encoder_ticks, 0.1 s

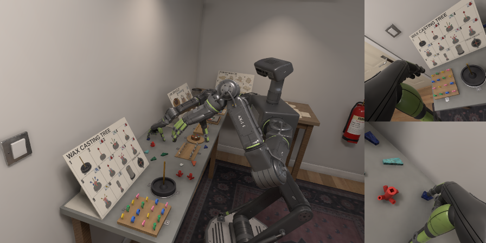R joints 85 34 -104 72 56 -50 64, 654 -213 17, 2 0 -100, 99 -13 2, 71, tips 15 -12 123, 15 103 124, 7 44 74, -10 40 66, -22 39 59. L joints 83 67 -31 105 78 -109 27, 426 391 360, 1 0 -100, -100 -1 -1, 96, tips 15 12 123, 21 -106 124, 4 -106 125, -13 -107 122, -28 -104 102. Torso joints 420. Base. Camera 442 1111 736, 3 -92 -40, -100 -6 7
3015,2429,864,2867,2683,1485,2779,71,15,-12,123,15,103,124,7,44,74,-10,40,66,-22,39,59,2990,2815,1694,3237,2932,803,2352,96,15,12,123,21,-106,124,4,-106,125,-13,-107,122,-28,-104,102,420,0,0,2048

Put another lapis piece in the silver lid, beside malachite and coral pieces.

3014,2442,862,2900,2675,1470,2796,55,15,-12,123,16,91,127,7,43,73,-10,40,66,-22,39,59,2990,2814,1693,3237,2932,803,2352,96,15,12,123,21,-106,124,4,-106,125,-13,-107,122,-28,-104,102,420,0,0,2048
